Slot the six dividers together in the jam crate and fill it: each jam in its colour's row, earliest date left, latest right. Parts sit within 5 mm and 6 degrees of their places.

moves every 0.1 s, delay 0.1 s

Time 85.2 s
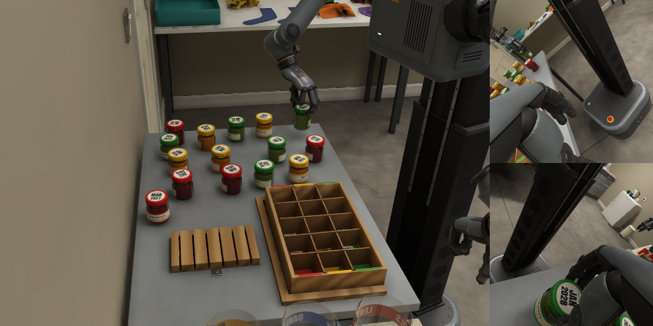C532 R546670606499600500566501425047t516515624i526579625m506577624r487540559e583573668 L611667423500600499512499401060t516492624i527415625m506415625r487460567e658552428

R479480485500518500500
R476482478500518500500r500501498e505516499
R474484471500518500500e497520498
R474486464500518500500e483512498
R476489458500517500500
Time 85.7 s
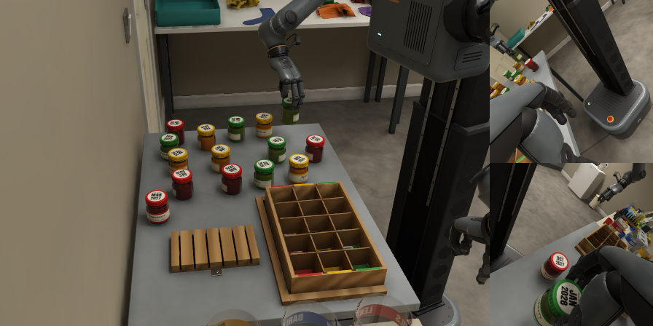C532 R533660594499600500537501407047t516515624i526579625m506578624r487542556e586578667 L611667423500600499512499401060t516492624i527415625m506415625r487460567e658552428

R480492453500516500500
R485494450499514500500
R490496449499512501500
R495497449500511501500e470525487
R501497453499509501500e491552483
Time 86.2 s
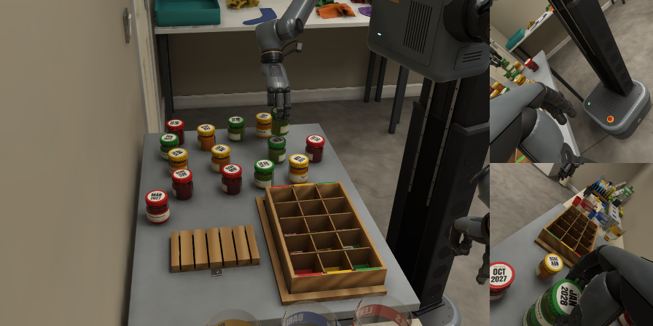C532 R525657570499600501512501401047t516515624i526579625m506578624r487542556e567581664 L611667423500600499512499401060t516492624i527415625m506415625r487460567e658552428

R504498461499507501500e513573476
R506498468499506501500e518567472
R506498470499506501500e512551471
R510499463500508500500e503541470
R515499455500510500500e498537466
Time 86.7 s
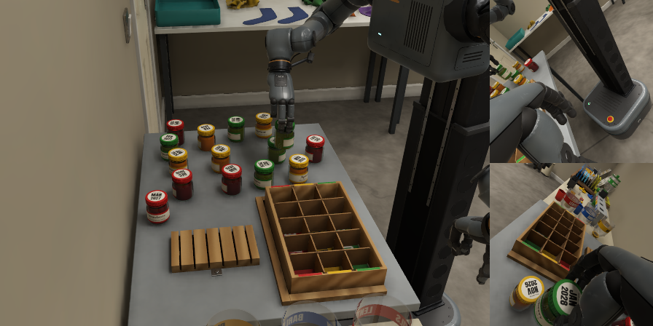C532 R527657547499600500496500400047t516515624i526579625m506578624r487542556e569612651 L611667423500600499512499401060t516492624i527415625m506415625r487460567e658552428

R521499452500511500500e500535463
R526499453499512501500e504533461
R529499456499512501500e508529461
R532499459499511500500e512525461
R533499463499510500500e515521463
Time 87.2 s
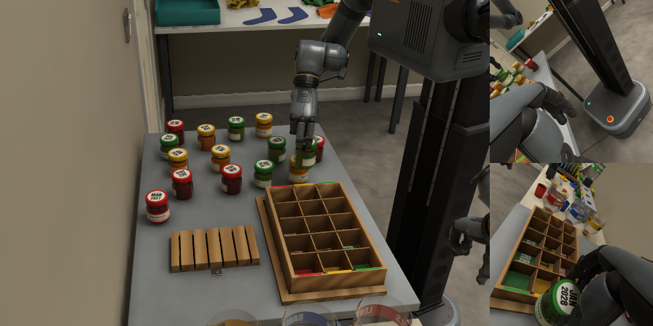C532 R541657522499600500475500403047t516515624i526579625m506578624r487542556e570631630 L611667423500600499512499401060t516492624i527415625m506415625r487460567e658552428

R533499468500510501500
R527499476500508501500
R519499484499505500500
R510499493
R503499499
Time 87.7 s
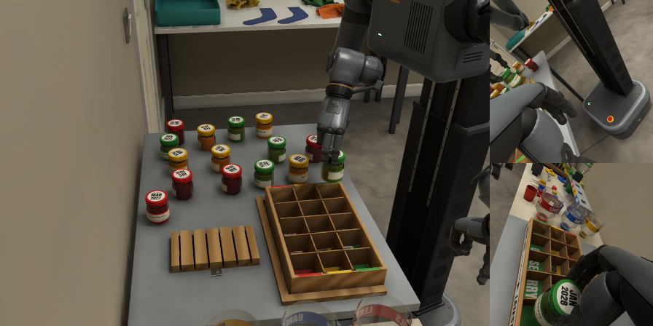C532 R556657508498600500461499408047t516515624i526579625m506578624r487542556e577639614 L611667423500600499512499401060t516492624i527415625m506415625r487460567e658552428

hold
hold
hold
hold
R499507501501500499500
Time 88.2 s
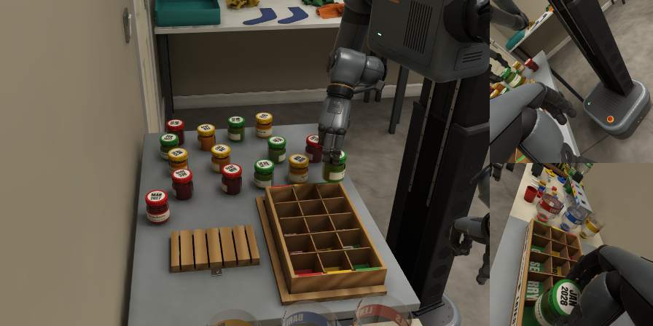C532 R556657508498600500462499408047t516515624i526579625m506578624r487542556e578639614 L611667423500600499512499401060t516492624i527415625m506415625r487460567e658552428

R499515501502500498500
R499522501
R499525500
R500527500
R501526500
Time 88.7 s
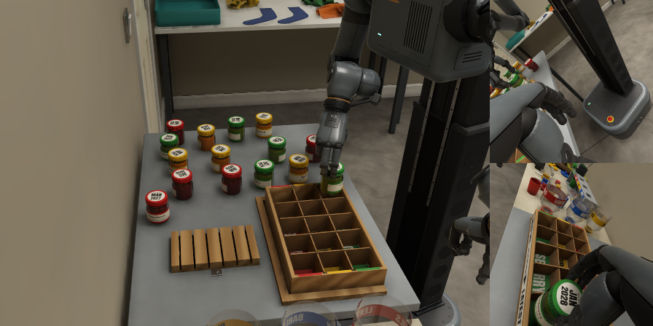C532 R556666508500600502462502408047t516515624i526579625m506578624r487542556e579639615 L611667423500600499512499401060t516492624i527415625m506415625r487460567e658552428

R500523501
R500519501
R500514500
R500510500
R500505500
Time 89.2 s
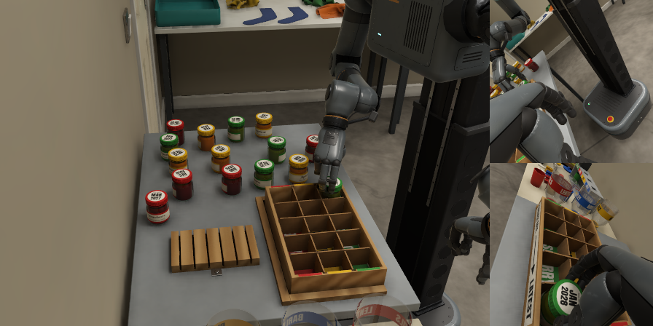C532 R556678508500600502462502408047t516515624i526579625m506578624r487542556e580638618 L611667423500600499512499401060t516492624i527415625m506415625r487460567e658552428

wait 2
Rt502511499i500494500m500496500
Rt499500500i500499500m500499500
Rt500499500i500501500m500501500
Rt500499500i500501500m500502500
Rt500499500i500503500m500503500
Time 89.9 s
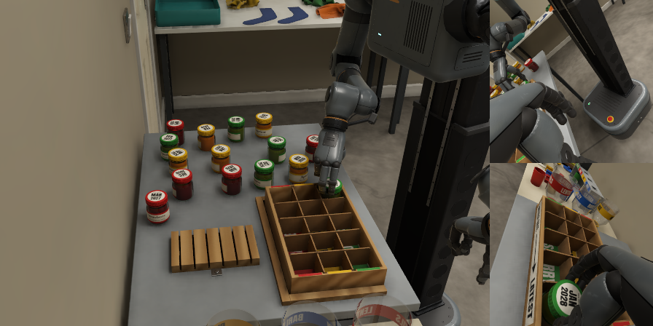C532 R556679508500600502462502408050t516512624i526579625m506578625r487542556e580638618 L611667423500600499512499401060t516492624i527415625m506415625r487460567e658552428

Rt500498500i500503500m500503500
Rt501496500i500504500m500505500r500499504
R500498500r500499505
R500492500t501498500r500499505
R499485500r500499506
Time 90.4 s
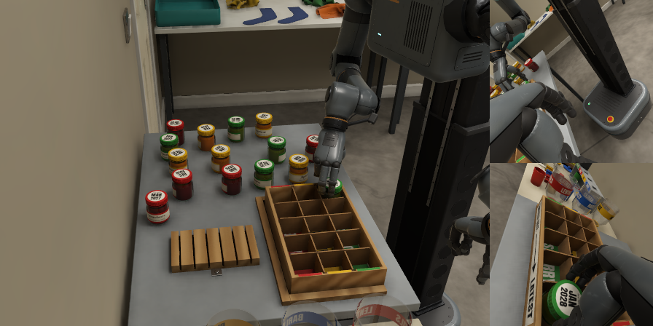C532 R556679508500600502462502408057t516509624i527583625m506583625r487541558e580638618 L611667423500600499512499401060t516492624i527415625m506415625r487460567e658552428

R497482503500496500500t500501500r500499505
R492483507500491500500t500499500i500502500m500502500r500500504
R480487518500487500500
R469490528500486500500
R466493534500487500500
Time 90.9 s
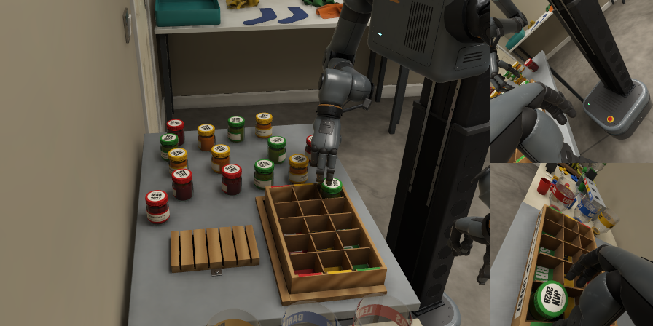C532 R551671512500600502473501404061t517508624i527586625m506586625r487540566e573636621 L611667423500600500512500401060t516492624i527415625m506415625r487460567e658552428

R467497537500488500500
R470500540500487500500
R473501542500486500500
R476501544500486499500
R480502546500486499500
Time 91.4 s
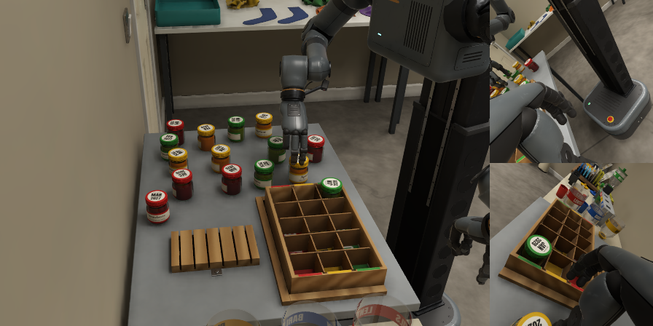C532 R535669530499600501495501400062t517508624i527586625m506586625r487540566e559619641 L611667423500600499512500401060t516492624i527415625m506415625r487460567e658552428

R484503548500485499500
R488504548500484500500
R492505546499485500500
R496507542500486499500
R499507532500489499500
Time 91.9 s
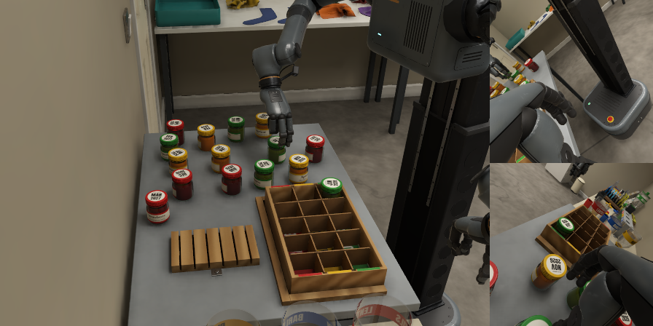C532 R525671559498600500526500404062t517508624i527586625m506586625r487540566e555593656 L611667423500600499512499401060t516492624i527415625m506415625r487460567e658552428

R500506521500493500500
R501504510500496500500
hold
hold
R500500500
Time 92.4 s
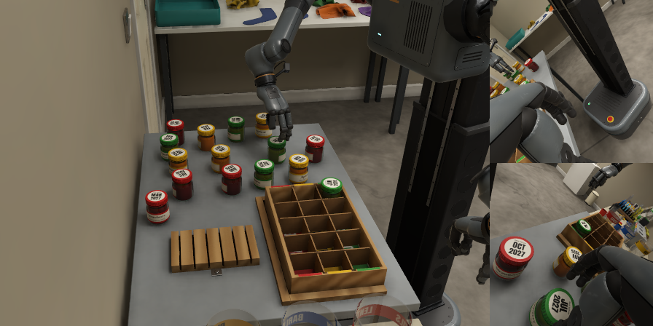C532 R524673569499600500538500408062t517508624i527586625m506586625r487540566e555587658 L611667423500600499512499401060t516492624i527415625m506415625r487460567e658552428

hold
R499504500
R498511499
R498515498
R498516499
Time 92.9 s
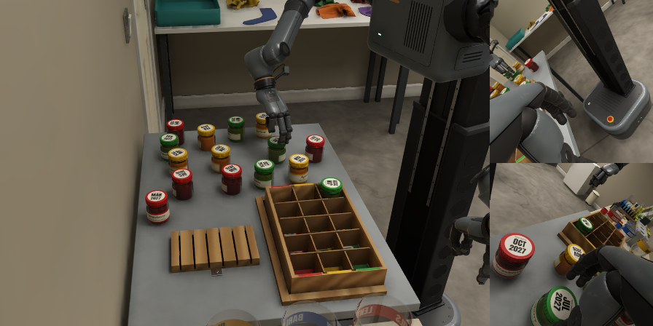C532 R524676568499600500538500408062t517508624i527586625m506586625r487540566e555589658 L611667423500600499512499401060t516492624i527415625m506415625r487460567e658552428

R499513500t500505500i500495500m500494500
R500508500t500511500i499490500m500489500
Rt500511500i499489500m500488500
Rt500506500i499489500m500489500
R500500500t501505499i500498499m500499499
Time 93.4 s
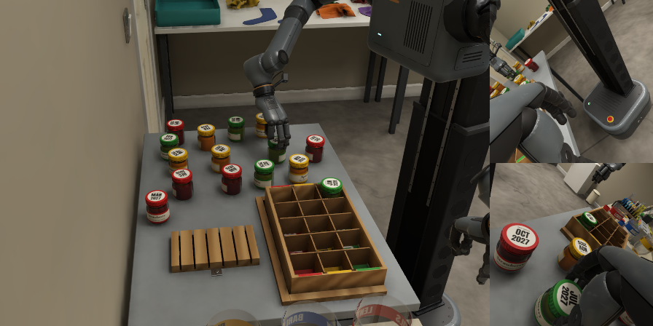C532 R523681568499600500538500408049t517513624i526579625m506578625r487540566e555594656 L611667423500600499512499401060t516492624i527415625m506415625r487460567e658552428

Rt501514498i500496499m500497498r500500497
Rt502522497i500494499m500495498
Rt501519497m500493498r500500497
R500498500t501521497i499488499m500489498r500500497
R501492500500501500500i499488498r500500497
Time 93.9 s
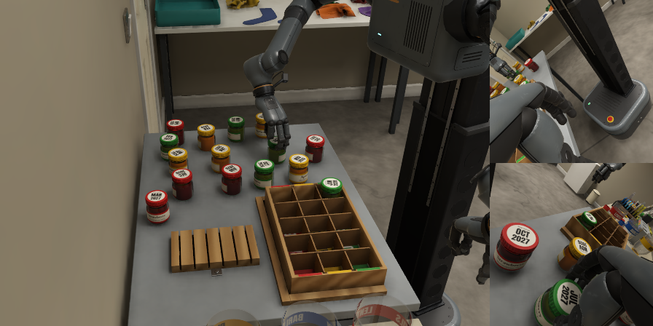C532 R523681568499600500538500408047t517515623i527579625m506578625r487541563e555594656 L611667423500600499512499401060t516492624i527415625m506415625r487460567e658552428

R500483499500503500500r500500497
R500475497500508500500r500500497
R500470493500513500500
R499469486500516500500t503521496r500501498e504487505
R497471478500518500500
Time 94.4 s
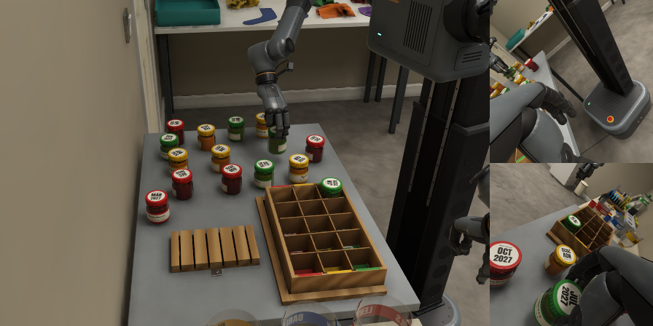C532 R523670566499600500524500403047t516514624i526578625m506577625r487541559e556587659 L611667423500600499512499401060t516492624i527415625m506415625r487460567e658552428

R497475469500518500500
R499479462500518500500r500501499
R502484456500518500500
R505488451500517500500
R510491450500515500500 L500500500
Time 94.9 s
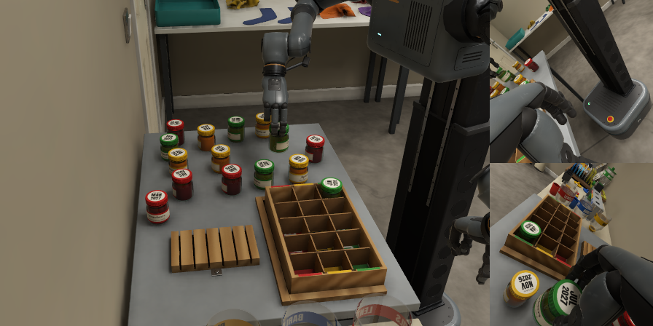C532 R523659549499600501493501400047t517514624i526578625m506577625r487542557e556598655 L611667423500600499512499401060t516492624i527415625m506415625r487460567e658552428

R514494450499513500500e499552458
R517497451499512501500
R521498453500512501500
R525499455500512501500
R528499456499513500500
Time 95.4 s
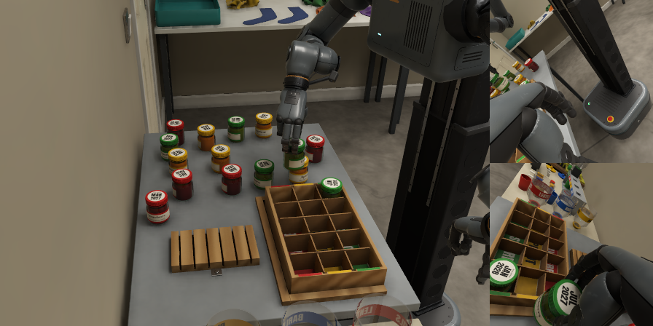C532 R533657519499600501466501406047t517514624i526578625m506577625r487542557e555625631 L611667423500600499512499401060t516492624i527415625m506415625r487460567e658552428

R531499458499513500500
R534499461500512501500
R534499464500512501500
R533500469499511500500
R526499478499508500500
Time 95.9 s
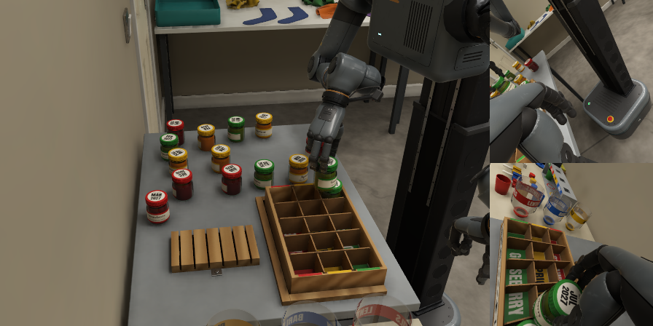C532 R549657499499600501446500416047t517514624i526578625m506577625r487542557e562638605 L611667423500600499512499401060t516492624i527415625m506415625r487460567e658552428

R518499486500505500500
R509499494
hold
R500500500
hold
